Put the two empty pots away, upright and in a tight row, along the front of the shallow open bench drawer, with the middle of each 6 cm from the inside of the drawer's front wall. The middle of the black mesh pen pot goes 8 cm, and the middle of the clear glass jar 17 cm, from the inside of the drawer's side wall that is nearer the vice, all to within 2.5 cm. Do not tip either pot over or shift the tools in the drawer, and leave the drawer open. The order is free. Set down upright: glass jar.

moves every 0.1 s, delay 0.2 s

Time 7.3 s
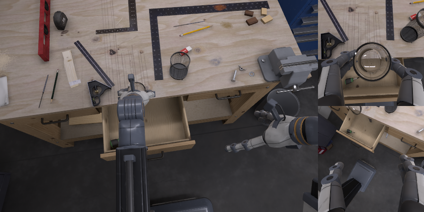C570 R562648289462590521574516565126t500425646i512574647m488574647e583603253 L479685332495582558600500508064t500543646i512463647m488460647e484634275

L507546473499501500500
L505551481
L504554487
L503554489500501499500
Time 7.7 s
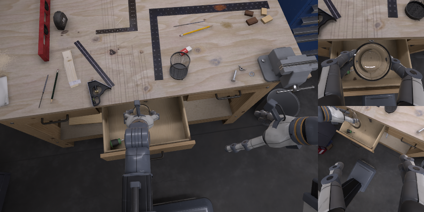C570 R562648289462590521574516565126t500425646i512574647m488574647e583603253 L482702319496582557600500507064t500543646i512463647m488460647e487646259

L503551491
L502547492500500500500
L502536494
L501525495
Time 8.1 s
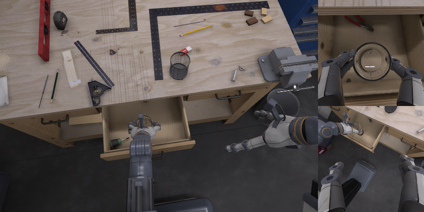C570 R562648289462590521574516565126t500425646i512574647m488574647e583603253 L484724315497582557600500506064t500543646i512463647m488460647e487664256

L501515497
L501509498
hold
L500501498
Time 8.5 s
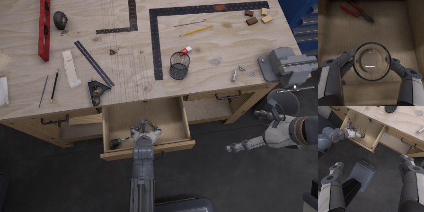C570 R562648289462590521574516565126t500425646i512574647m488574647e583603253 L484735314496582557600500506064t500543646i512463647m488460647e488674255

hold
hold
Lt500479496i500516497m500518497
Lt500493500i500505500m500506500
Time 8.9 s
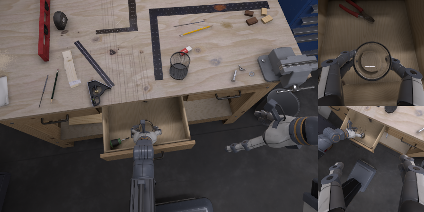C570 R562648289462590521574516565126t500425646i512574647m488574647e583603253 L484735314496582557600500506064t500543646i512463647m488460647e488675256

Lt500501500i500499500m500499500
Lt500502500i500498500m500498500
Lt500503500i500497500m500497500
Lt500503500i500496500m500496500
Lt500506500i500491500m500493500
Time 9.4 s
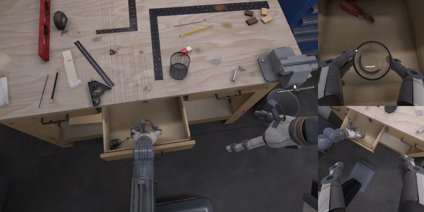C570 R562648289462590521574516565126t500425646i512574647m488574647e583603253 L484735313496582557600500506069t500546645i512461647m488458647e488675256

Lt500504500m500495500
Lt500501500
hold
hold
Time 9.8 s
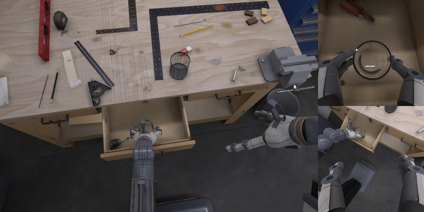C570 R562648289462590521574516565126t500425646i512574647m488574647e583603253 L484735313496582557600500506081t500550646i512453647m488452647e488675256

hold
R496501507501501500500t500508500i500492500m500492500 L501491499
R491504517501502500500t500512500i500488500m500488500 L501480500
R484508531502503499500t500511500i500489500m500489500 L501464500
R479511541503505499500t500503501i500501500m500501500 L500452500
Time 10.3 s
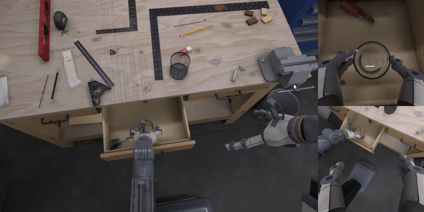C570 R561648291462590522575516564122t500430646i512569647m488569647e583603254 L484733313496582557600500506081t500550646i512452647m488452647e488674255

R476513547505507499500t500508502i500494501m500494501 L499444499
R475514549505508499500t500500499i500497499m500497499 L497442499500499500500
R474513550506508499500t500500498i500497499m500497499 L493442499500498500500
R473513550506509499500t500499499i500501500m500501500 L488443499500497500500
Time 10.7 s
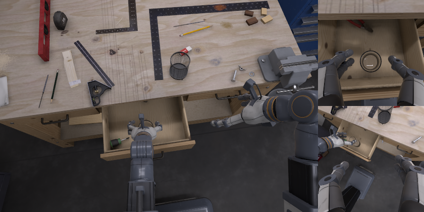C570 R552653308465589529580512559105t500439647i512561648m488561648e576606265 L484714313496582557600500506081t500550646i512452647m488452647e488660254

R473513550506509498500t500512501i500492501m500492501 L481445498500496500500
R474514550506509498500t500501500i500499500m500499500 L477446497500495500500
R474513550507509499500t500504500i500496500m500496500 L475449497500495500500
R474514549506509499500t500495499i500504499m500504499 L476452497501496500500
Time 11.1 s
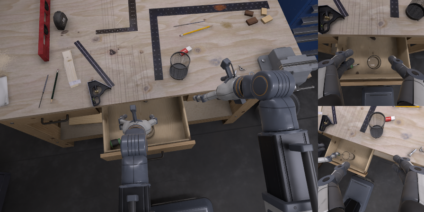C570 R542659329471588538586507550095t500444647i512556647m488556647e564611280 L478691313494582557599500511081t500550646i512452647m488452647e486642253

R474514550506509499500 L481462498
R474514550505508499500 L488474498500498500500
R476517548505506499500 L494487499
R478520543504504500500 L498495499
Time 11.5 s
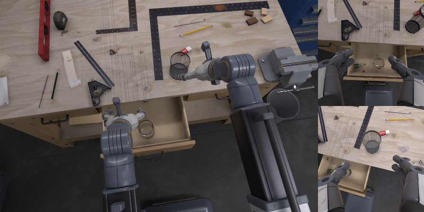C570 R531665350477585548592502540101t500440646i512559647m488559647e552617295 L470674312491582557599500515081t500550646i512452647m488452647e480627252

R485520531503503500500
R491517518
R497509506
hold
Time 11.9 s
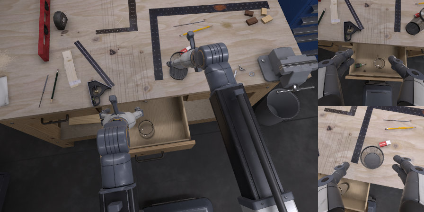C570 R523674366481583552594500535102t500440646i512559647m488559647e542624310 L468672312491582556599500517081t500550646i512452647m488452647e479625253

R501499499
hold
hold
hold
R500497498
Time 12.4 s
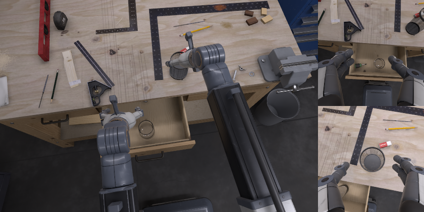C570 R523676367481583553594500534102t500440646i512559647m488559647e541627311 L468672312491582556599500517081t500550646i512452647m488452647e479625253

R501496498
hold
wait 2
R500504500t500502500i500498500m500498500
R499511502
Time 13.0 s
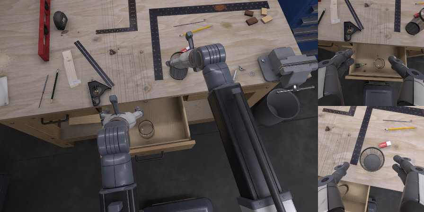C570 R523675367481583553594500534102t500440646i512559647m488559647e541626311 L469672312491582556599500517081t500550646i512452647m488452647e479625253

R498520506t500501500
R498527509
R498530509
R498527508
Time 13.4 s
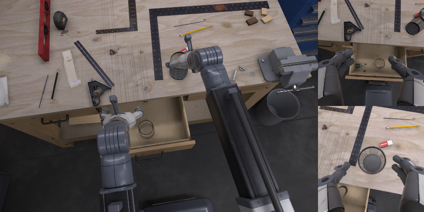C570 R522681369481583553594500534099t500441646i512558646m488558646e541630312 L469672312491582556599500517081t500550646i512452647m488452647e479625253

R498520505
R499513503
R500506501
hold
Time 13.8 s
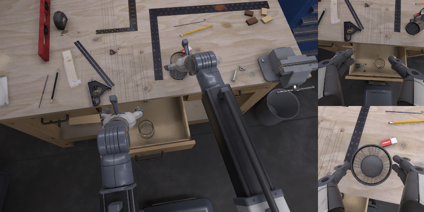C570 R521692373481583553594500534099t500441646i512558646m488558646e540640316 L469672312491582556599500517081t500550646i512452647m488452647e479625253

hold
Rt500503500i500495500m500495500
Rt500511500i500488500m500488500
Ri500488500m500488500
Rt500509500i500488500m500488500
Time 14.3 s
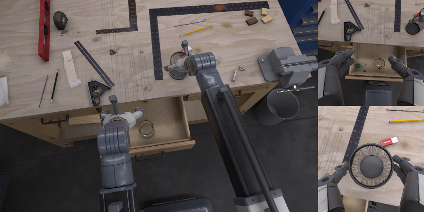C570 R521693373481583553594500534095t500443646i512555646m488555646e540642316 L469672312491582556599500517081t500550646i512452647m488452647e479625253

Rt500505500i500488500m500488500
Rt500505500i500495500m500495500
Rt500499500
Rt500511500i500491499m500491499
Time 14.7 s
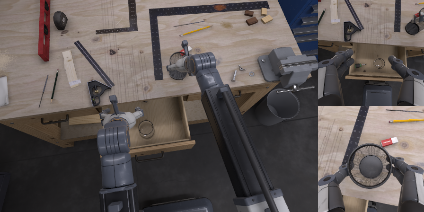C570 R521693373481583553594500534074t500451646i512542647m488543647e540642316 L469672312491582556599500517081t500550646i512452647m488452647e479625253

Rt500522498i500483498m500483498
Rt500526497i500481498m500481498
R500497499t500529495i500477496m500477496
R500490499m500476496
R500482498
R499474494i500477496
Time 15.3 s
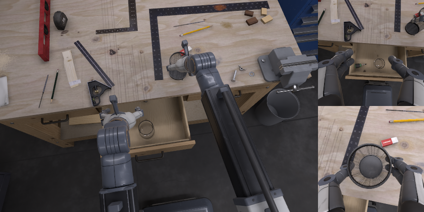C570 R521693373481583553594500534071t500453645i512541646m488541646e540642317 L469672312491582556599500517081t500550646i512452647m488452647e479625253

R498471490
R498475488
R498484490
R499491494 L501499499
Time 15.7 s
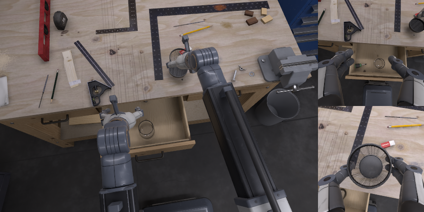C570 R521683371481583553594500534071t500453645i512541646m488541646e540634315 L469672312491582556599500517081t500550646i512452647m488452647e479625253

R499495497
hold
hold
R498499490500499500500
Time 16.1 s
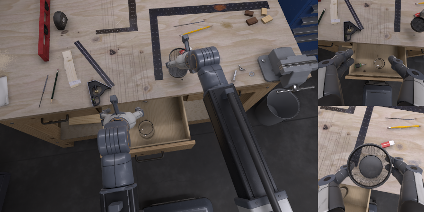C570 R520680369481583553594500534071t500453645i512541646m488541646e539631312 L469672312491582556599500517081t500550646i512452647m488452647e479625253

R496500480500497500500
R492501465500495500500
R489502454500493500500
R487504446500491500500
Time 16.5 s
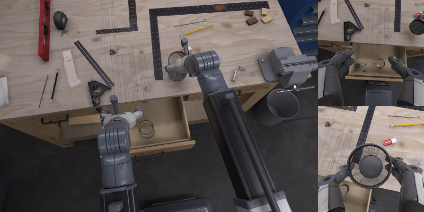C570 R519681364479583552593500537071t500453645i512541646m488541646e539631309 L469672312491582556599500517081t500550646i512452647m488452647e479625253

R488506444500489500500
R488512445499488500500
R489518448499488500500
R490529454499488500500
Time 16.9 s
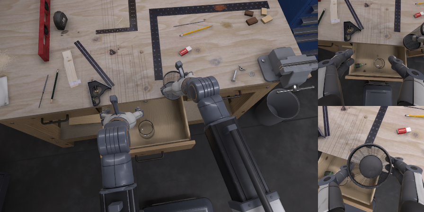C570 R514683342473583549587500549071t500453645i512541646m488541646e539633291 L469672312491582556599500517081t500550646i512452647m488452647e479625253

R492538461500489500500
R496546472500490500500
R498551481500492501500
R500554486499495501500
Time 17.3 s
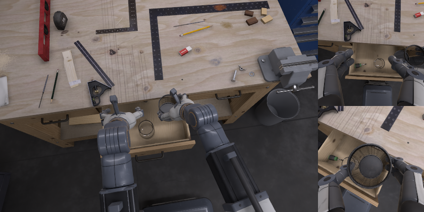C570 R510697325466583544578499562071t500453645i512541646m488541646e540643276 L469672312491582556599500517081t500550646i512452647m488452647e479625253

R500554488
R500552490500499500500
R499548491
R500537493
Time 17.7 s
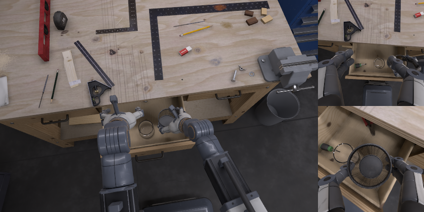C570 R509720319462583541574501567071t500453645i512541646m488541646e541660272 L469672312491582556599500517081t500550646i512452647m488452647e479625253

R500525496
R500515497
R500510498
hold
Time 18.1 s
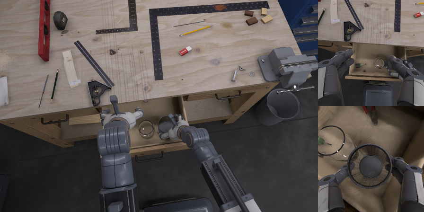C570 R509734317462583541574500567071t500453645i512541646m488541646e541674270 L469672312491582556599500517081t500550646i512452647m488452647e479625253

R500500499
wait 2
Rt500514499i500488499m500488499
Rt500499500i500499500m500499500
Rt500499500i500501500m500501500
Rt500498500i500503500m500503500
Rt500497500i500504500m500504500
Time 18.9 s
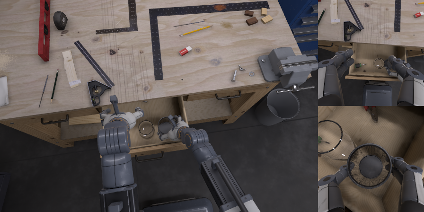C570 R509736317462583541574500567074t500451645i512542647m488542646e541676270 L469672312491582556599500517081t500550646i512452647m488452647e479625253

Rt500493500i500511500m500510500
hold
Rt500498500i500507500m500506500
Rt500501500i500502500
hold
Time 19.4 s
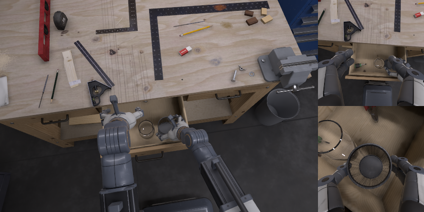C570 R509736317462583541574500567091t500444645i512552647m488552647e541676270 L469672312491582556599500517081t500550646i512452647m488452647e479625253

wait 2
R500495499
R499488499
R499477498
R499464499
R500454499
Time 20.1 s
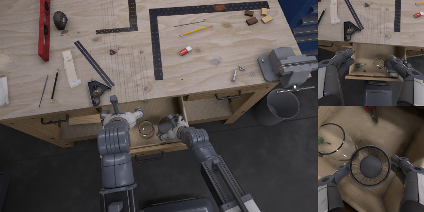C570 R509733317462583541574500567090t500446645i512553647m488553647e541675270 L469672312491582556599500517081t500550646i512452647m488452647e479625253

R500449500
R501447500
R501447500
R501448500
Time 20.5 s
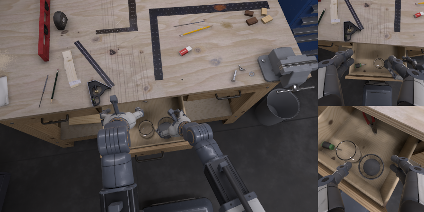C570 R509715317462583541574500567090t500446645i512553647m488553647e541661269 L469672312491582556599500517081t500550646i512452647m488452647e479625253

R500450500
R501458500
R501470500
R500483500
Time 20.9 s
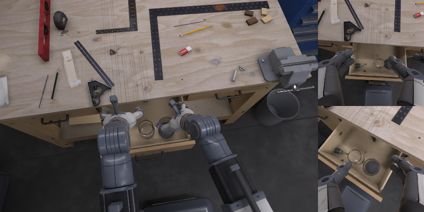C570 R509695317462583541574500567090t500446645i512553647m488553647e541644268 L469672312491582556599500517081t500550646i512452647m488452647e479625253

R500492500
hold
hold
R500499499
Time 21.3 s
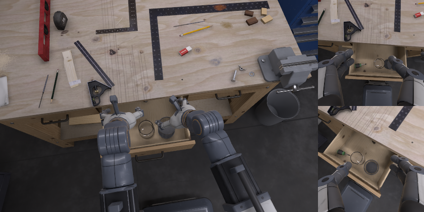C570 R509689317462583541574500567090t500446645i512553647m488553647e541638268 L469672312491582556599500517081t500550646i512452647m488452647e479625253

hold
hold
hold
R500499499
